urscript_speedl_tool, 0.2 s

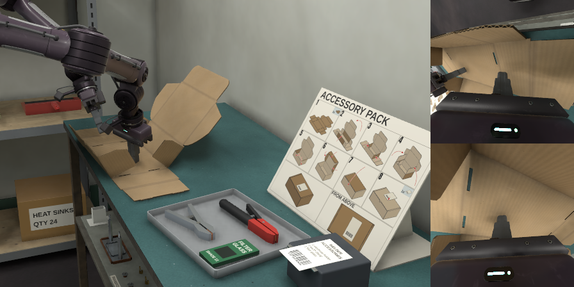R -225 643 1596, 1 97 24, -80 -14 59, 0. L -352 619 1775, 39 83 -40, -11 47 88, 0. Base. Camera 660, 0 35 94, 100 -1 0

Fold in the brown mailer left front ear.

speedl(in_tool([0.003, -0.003, 0.005, 0.00, 0.00, 0.00]), a=5) # right
rq_move(255) # right
speedl(in_tool([0.140, 0.126, -0.111, 0.35, -0.19, -0.27]), a=5) # left
rq_move(252) # left
set_base([0.000, 0.000, 0.00])
